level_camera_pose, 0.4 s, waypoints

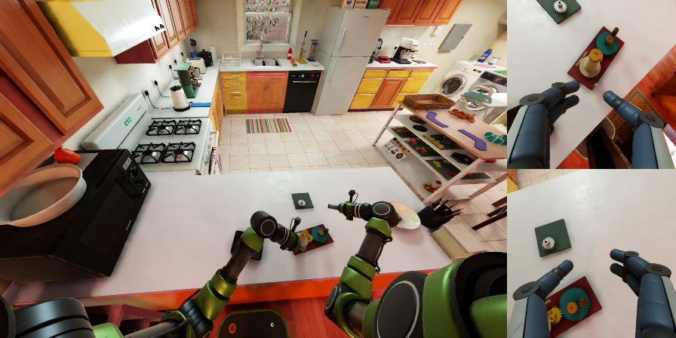R 429 738 447, 7 82 57, 99 2 -15, 54, tips 0 -36 146, 12 35 147, -12 35 147. L 179 716 276, 40 87 29, 73 -11 -68, 34, tips 0 26 145, 12 -25 146, -12 -25 146. Base. Camera 1808, 1 72 69, 100 -1 0
R607684362507582557599502485054t500500500i500500500m500500500 L545679319540587529573489432034t500500500i500500500m500500500 B500500500

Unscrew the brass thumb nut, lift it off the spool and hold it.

R607684362507582557599502485055 L558680330513599506548499412036t500501501i500499501m500499501
